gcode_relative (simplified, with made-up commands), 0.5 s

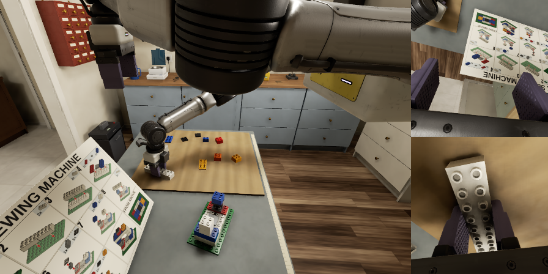R 610 -121 29, 0 0 -100, -46 -89 0, 31. L 614 49 442, 0 0 -100, 0 100 0, 94. Base. Camera 437 516 549, -3 -86 -50, -100 3 0

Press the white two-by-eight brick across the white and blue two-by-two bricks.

T1 G91 G1 X-18.1 Y21.8 Z22.9 A0.0 B0.2 C-5.6 S0.0
